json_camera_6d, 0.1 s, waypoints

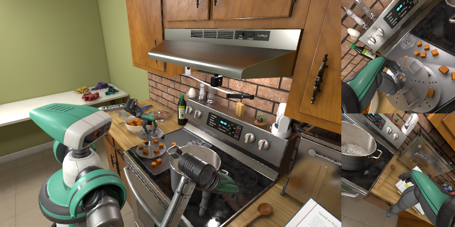R 139 269 597, 3 91 42, 82 -26 51, 96, tips 15 -12 123, 21 106 124, 4 106 125, -13 107 122, -28 104 102. L -131 113 1253, 3 91 42, -89 22 -41, 23, tips 14 -29 124, 23 -68 125, 6 -66 125, -10 -42 56, -22 -42 51. Base. Camera 784, -3 -91 -42
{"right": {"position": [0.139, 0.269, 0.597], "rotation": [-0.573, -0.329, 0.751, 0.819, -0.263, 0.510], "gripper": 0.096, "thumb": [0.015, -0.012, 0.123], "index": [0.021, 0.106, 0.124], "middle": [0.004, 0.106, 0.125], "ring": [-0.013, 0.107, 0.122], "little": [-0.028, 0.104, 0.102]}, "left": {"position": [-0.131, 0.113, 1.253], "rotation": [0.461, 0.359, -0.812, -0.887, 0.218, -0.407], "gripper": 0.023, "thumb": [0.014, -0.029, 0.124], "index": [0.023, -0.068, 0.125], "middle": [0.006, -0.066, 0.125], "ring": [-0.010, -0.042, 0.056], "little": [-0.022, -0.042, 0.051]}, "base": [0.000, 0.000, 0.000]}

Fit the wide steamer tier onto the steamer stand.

{"right": {"position": [0.139, 0.269, 0.597], "rotation": [-0.573, -0.329, 0.751, 0.819, -0.263, 0.510], "gripper": 0.096, "thumb": [0.015, -0.012, 0.123], "index": [0.021, 0.106, 0.124], "middle": [0.004, 0.106, 0.125], "ring": [-0.013, 0.107, 0.122], "little": [-0.028, 0.104, 0.102]}, "left": {"position": [-0.136, 0.131, 1.261], "rotation": [0.460, 0.359, -0.812, -0.888, 0.216, -0.407], "gripper": 0.010, "thumb": [0.019, -0.062, 0.110], "index": [0.021, -0.048, 0.118], "middle": [0.006, -0.050, 0.118], "ring": [-0.011, -0.042, 0.057], "little": [-0.021, -0.041, 0.052]}, "base": [0.000, -0.001, 0.000]}
